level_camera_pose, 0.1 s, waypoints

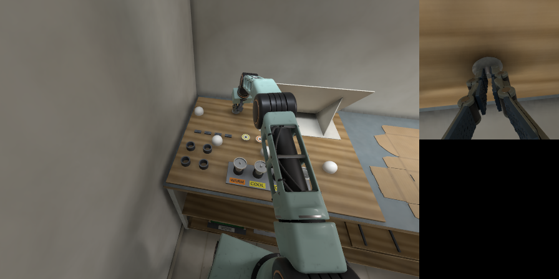R 158 654 790, -4 90 43, -100 -1 -7, 8. Base. Camera 693, 0 77 64, 100 0 0
R540663447496590543400499493008 B500500500

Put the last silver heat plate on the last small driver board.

R540658442496590544400499492006
